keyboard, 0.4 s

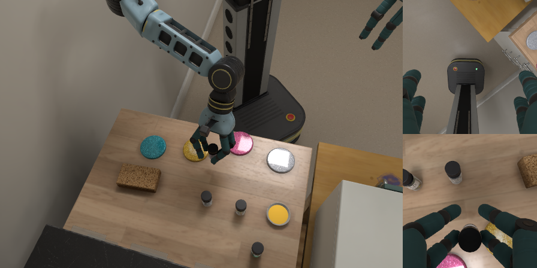R -32 741 368, -21 88 -43, -90 -1 43, 19, tips 19 -18 131, 19 18 131, -19 19 131, -19 -19 131. L 379 514 543, 0 100 0, -88 0 -48, 112, tips 19 66 131, 19 -66 131, -19 -66 131, -19 66 131. Camera 1704, -6 87 50, 100 7 0

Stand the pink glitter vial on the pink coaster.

R> d51 f16 w42 q2 middle 0 -1 1
